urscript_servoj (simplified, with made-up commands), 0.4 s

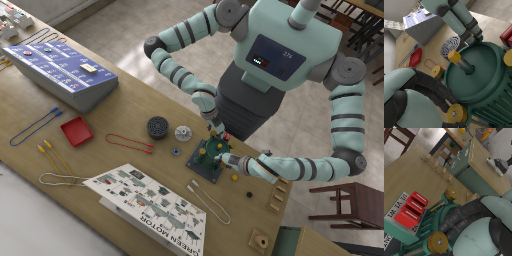R joints 55 49 -58 121 90 -71 19, 371 -48 975, 0 -1 -100, 22 97 -1, 29, tips 13 17 105, 20 58 106, 5 58 105. L joints 63 43 -59 93 112 -71 -15, 466 51 974, 0 1 -100, -3 100 1, 23, tips 12 -23 104, 20 -59 105, 5 -58 105. Torso joints 314. Base. Camera 748 -48 1659, -45 -11 -89, -51 85 15
right: servoj([0.9536, 0.8617, -1.0047, 2.1086, 1.5670, -1.2328, 0.3256])
right: rq_move(163)
right: set_thumb([0.013, 0.017, 0.105])
right: set_index([0.020, 0.058, 0.106])
right: set_middle([0.005, 0.058, 0.105])
left: servoj([1.1068, 0.7540, -1.0325, 1.6260, 1.9518, -1.2451, -0.2608])
left: rq_move(182)
left: set_thumb([0.012, -0.023, 0.104])
left: set_index([0.020, -0.059, 0.105])
left: set_middle([0.005, -0.058, 0.105])
set_torso([0.314])
set_base([0.000, 0.000, 0.0000])

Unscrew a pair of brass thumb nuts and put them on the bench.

right: servoj([0.9227, 0.7255, -1.0677, 2.3023, 1.1379, -1.8333, 1.6888])
right: rq_move(171)
right: set_thumb([0.012, 0.020, 0.105])
right: set_index([0.020, 0.059, 0.105])
right: set_middle([0.005, 0.058, 0.106])
left: servoj([1.2534, 0.5073, -1.0584, 1.1499, 2.5284, -1.9321, -0.9731])
left: rq_move(183)
left: set_index([0.020, -0.059, 0.106])
left: set_middle([0.005, -0.057, 0.104])
